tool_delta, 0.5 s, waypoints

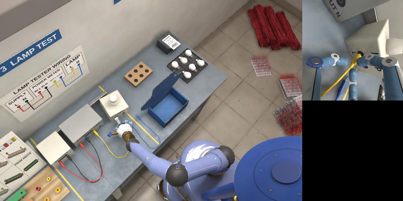R -100 1399 528, -35 58 74, 48 -57 67, 21, tips 0 -19 133, 16 9 133, -16 10 132. Base. Camera 1437, 6 90 44, 100 -7 0

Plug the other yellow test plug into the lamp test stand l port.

R497500502500500500489t500506500i495497500m504496500 B500500500
